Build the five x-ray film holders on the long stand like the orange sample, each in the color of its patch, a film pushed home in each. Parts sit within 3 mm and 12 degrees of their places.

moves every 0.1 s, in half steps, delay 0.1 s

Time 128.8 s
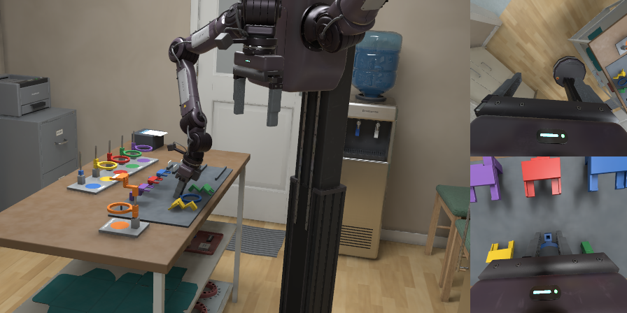C517 R458663669467594508522500598030e458541718 L512554500500600500448500585110e583466518

hold
hold
hold
hold
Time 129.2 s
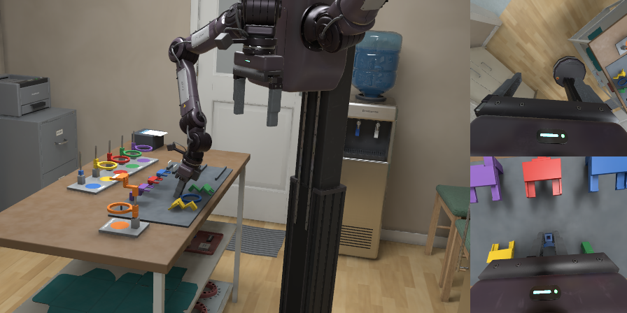C517 R458662668467594508522500598014e458541718 L512554499500600500448500585110e583466518

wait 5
R501500503
R501500504
hold
hold
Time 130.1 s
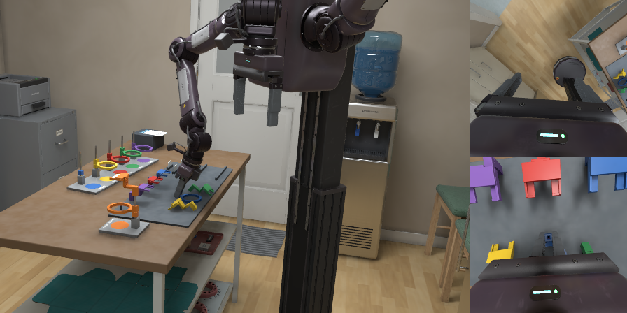C517 R458662669467594508522500598013e458541718 L512554499500600500448500585110e583466518

hold
R501474503
R497446503
R481430506
R458424511500502500500
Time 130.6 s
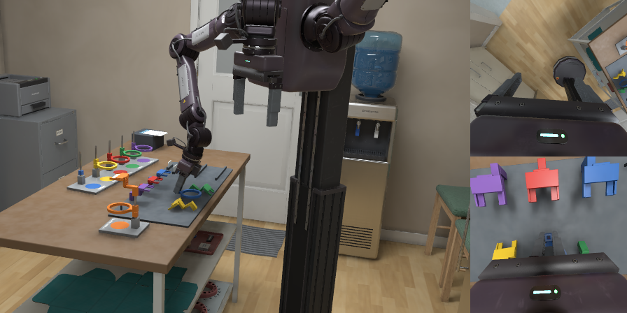C517 R457657669467594508522500598013e458537721 L512554499500600500448500585110e583466518

R428426517500504500500
R407434523500504500500
R398438526500504500500
R395438527500504500500
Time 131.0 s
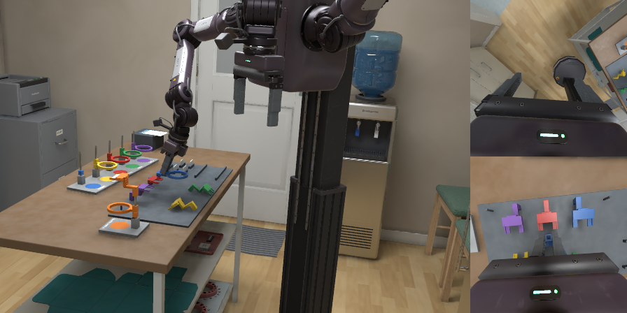C517 R443641672467594508524500597013e460525729 L512554500500600500448500585110e583466518

R395442527500506500500
R393448526500506500500
R389456527500504500500
R386464528499504502500
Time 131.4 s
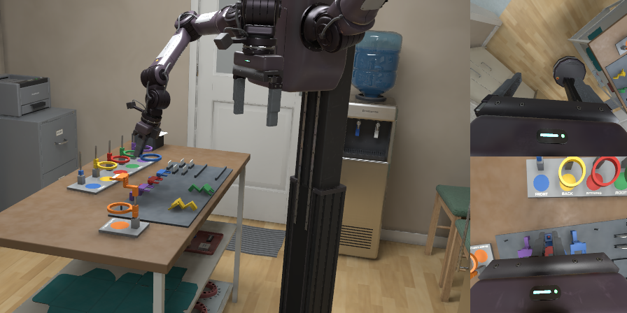C517 R418628678467594509528500596013e462518731 L512554500500600500448500585110e583466518

R384472527499506502500
R383480527e469514468
R383486527502504501500e463514462
R389490527502506501500
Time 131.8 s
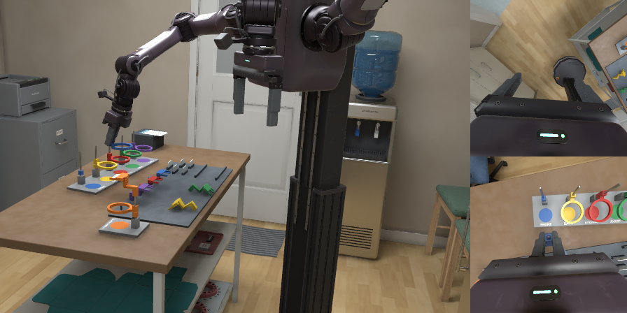C517 R392622684468594510531501595013e458519727 L512554500500600500448500585110e583466518

R405498524
R426508519499502502500
R458524511499502502500
R485534505
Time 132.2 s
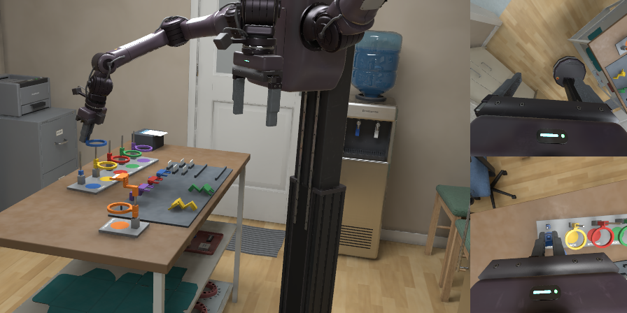C517 R370622689468594511534500594013e450524718 L512554500500600500448500585110e583466518

R499524502
hold
hold
hold
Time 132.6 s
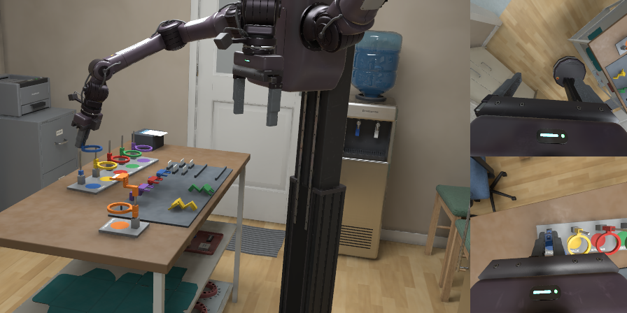C517 R368627690468594511534501594013e448526715 L512554500500600500448500585110e583466518

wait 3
R504496499
hold
hold
R503498499
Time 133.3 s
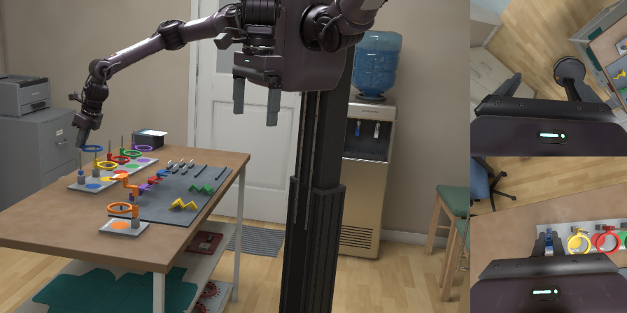C517 R368627690468594511534501594013e448526715 L512554500500600500448500585110e583466518

hold
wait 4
R504508501
R504520501
R504522499
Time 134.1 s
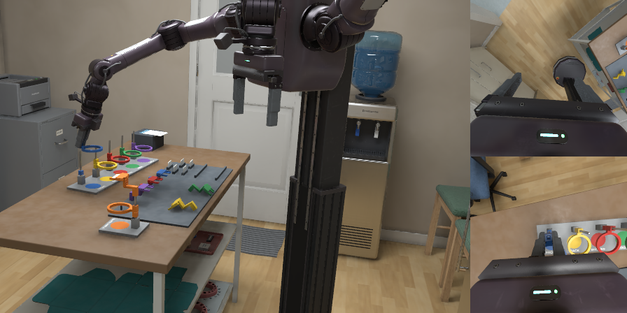C517 R368628690468594511535501594013e448527714 L512554500500600500448500585110e583466518

R502522501
R502532501
R502542501502500501500
R504550499
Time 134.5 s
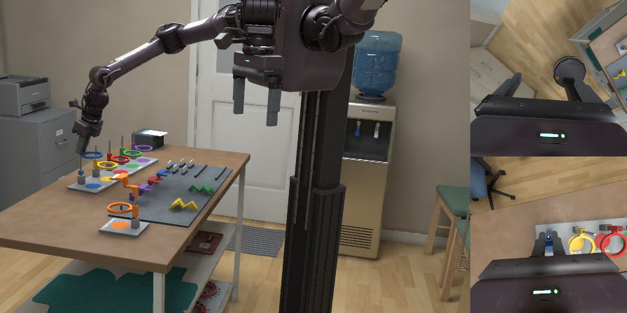C517 R368634690468594511534501594013e448530712 L512554500500600500448500585110e583466518

R503552499500500500500
R502546501
R502536501
R504520499
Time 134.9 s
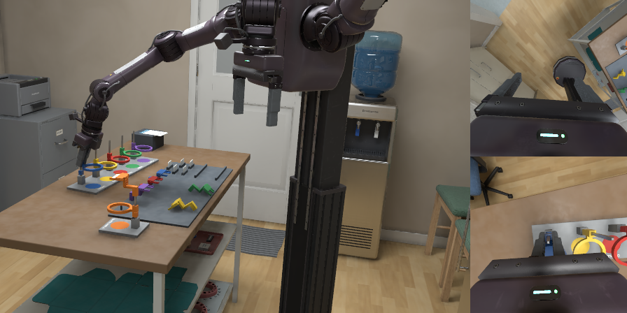C517 R368645690468594512534500594013e447536706 L512554500500600500448500585110e583466518

hold
hold
hold
hold
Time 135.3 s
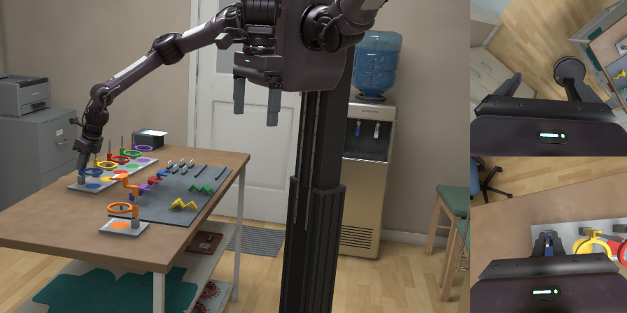C517 R368648690468594512534500594013e446538704 L512554500500600500448500585110e583466518

hold
R502498501500500500517
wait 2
R504498501
hold
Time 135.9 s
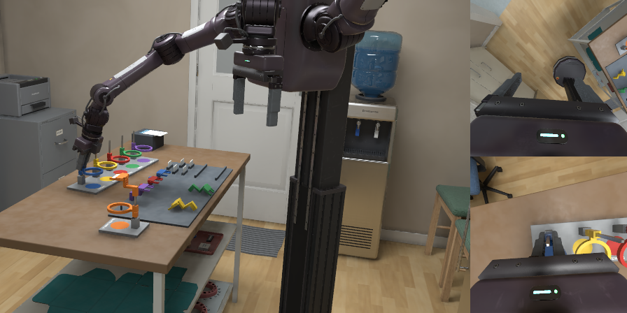C517 R368648690468594512534500594013e446538704 L512554500500600500448500585110e583466518

hold
hold
hold
R503470499
R503438499
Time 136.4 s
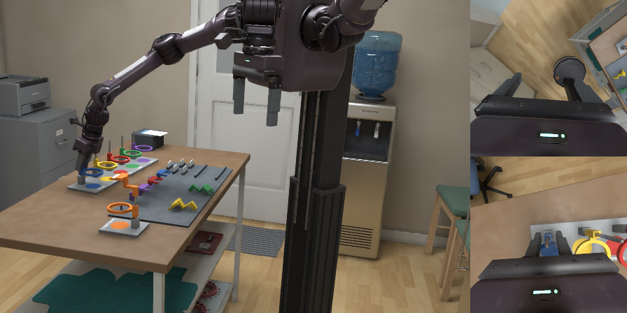C517 R368649690468594512534500594030e447538704 L512554500500600500448500585110e583466518

R503414499
R509404493
R523406470499500497500
R537418443499498496500
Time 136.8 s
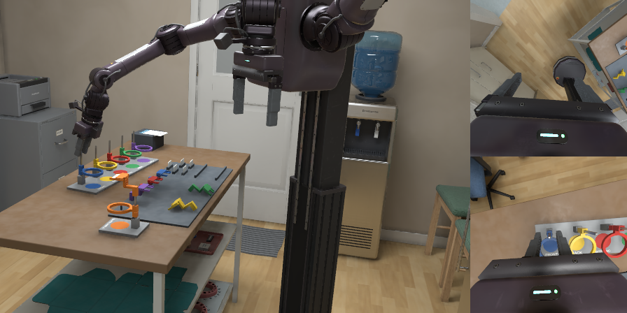C517 R369632689468594512534500594030e448529713 L512554500500600500448500585110e583466518

R547434425499496496500e494476500
R553446415499496496500
R556454412499496496500
R557458410498496495500
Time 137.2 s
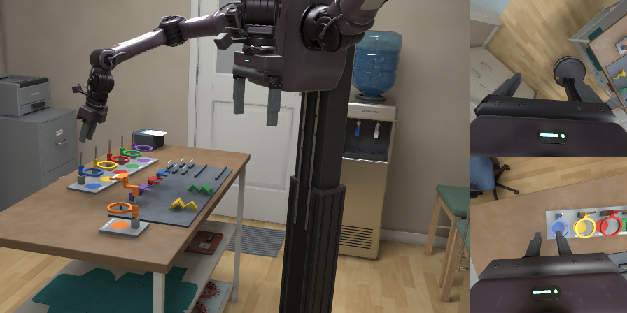C517 R378616674470595511532500595030e448523716 L512554500500600500448500585110e583466518

R554460417498496495500
R548466428
R537476449499498497500
R522484467499498497500
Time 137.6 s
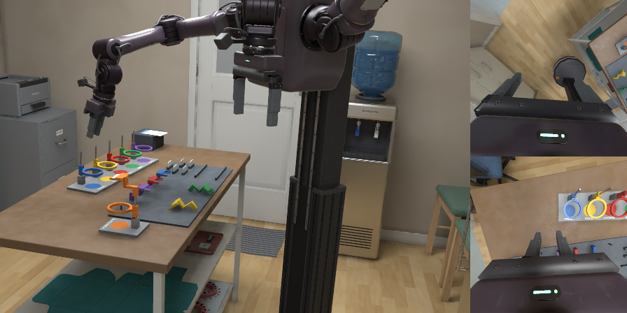C517 R389608656472596509530500595030e445523711 L512554500500600500448500585110e583466518

R511492487
R505498498
R502500501
hold
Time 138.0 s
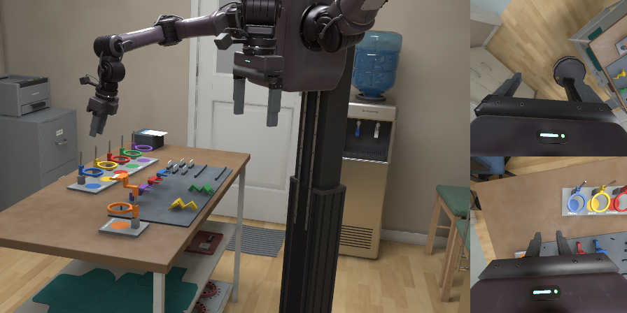C517 R392606651473596508529500596030e444523709 L512554499500600500448500585110e583466518

hold
hold
B498497500
B491490500
B480479501
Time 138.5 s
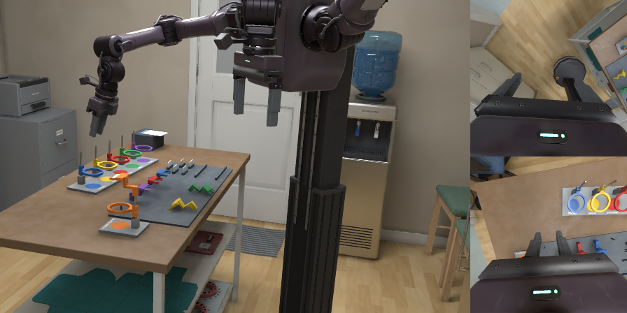C517 R392606651474596508529500596030e444523710 L512555500500600500448500585110e583466519

B471469501
B465462501
B461459500
B461459501
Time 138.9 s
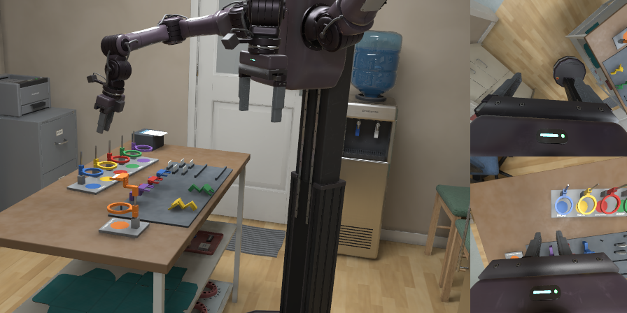C517 R396606667473596508529500596030e448523727 L516554516500600500447500585110e588466536

B464462501
B470468501
B479477501
B489488501
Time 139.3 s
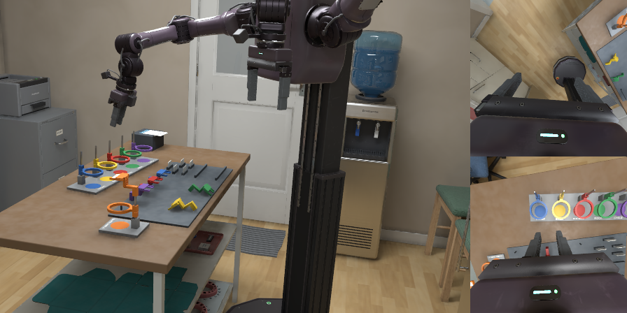C517 R400606692474596507528500596030e452523748 L521554541500600500447500585110e591466558

hold
hold
hold
hold
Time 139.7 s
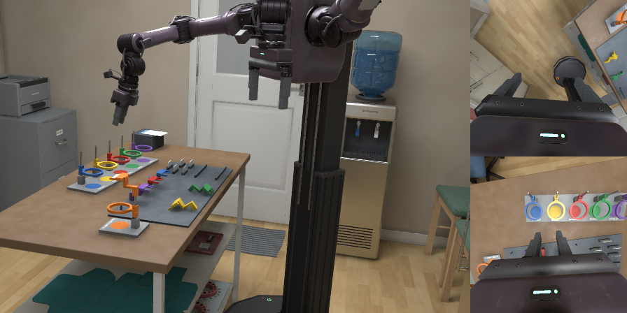C517 R401606694474596508528500596030e452523752 L522554543500600500447500585110e592466562

hold
hold
hold
hold
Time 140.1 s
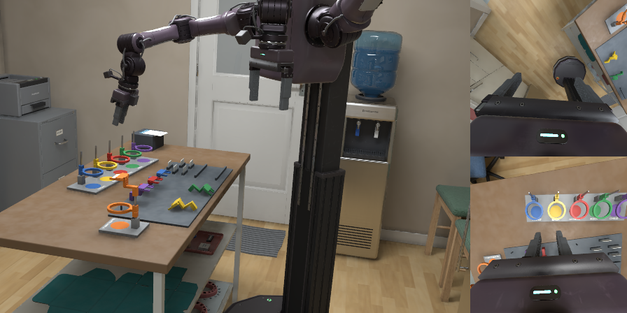C517 R401606694473596508528500596030e453523753 L522554544500600500447500585110e593466562

hold
hold
R517502476
R534506451499498497500e483504464
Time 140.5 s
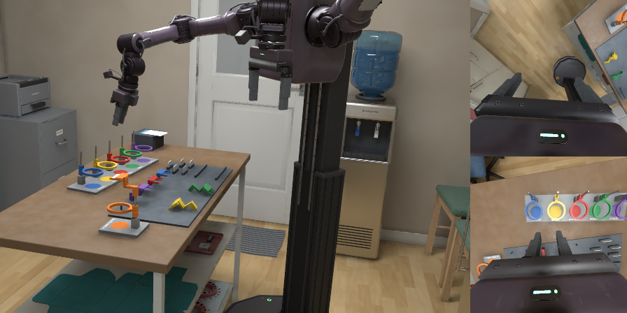C517 R401606694474596508528500596030e453523753 L522554543500600500447500585110e593466563

R546518429499496496500e474496447
R550530418499496496500e472498433
R549546415499496496500
R546560423499496496500
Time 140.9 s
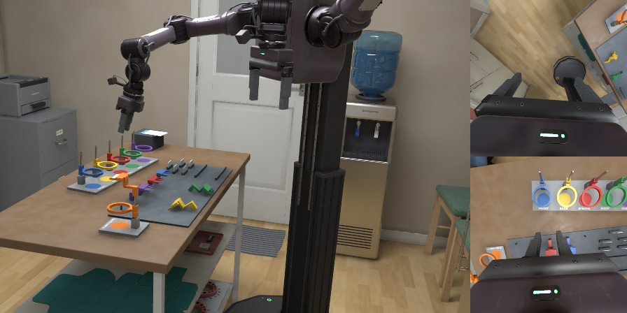C517 R410610679476597507526500597030e448523742 L522554544500600500447500585110e593466563

R543574432
R537580443497498497500
R532584450497498497500
R528582455499498497500
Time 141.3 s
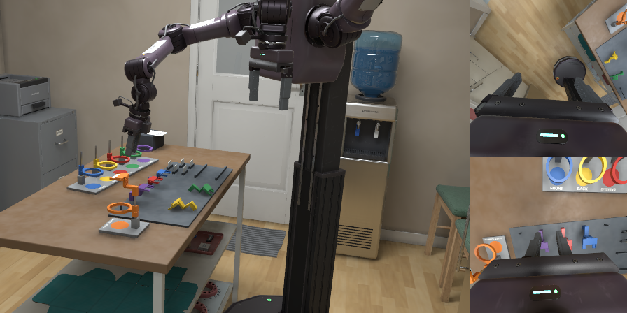C517 R419626663479598506524499597030e447532728 L522554543500600500447500585110e593466563

R522578467
R514572479498498499500
R503556491
R499540502
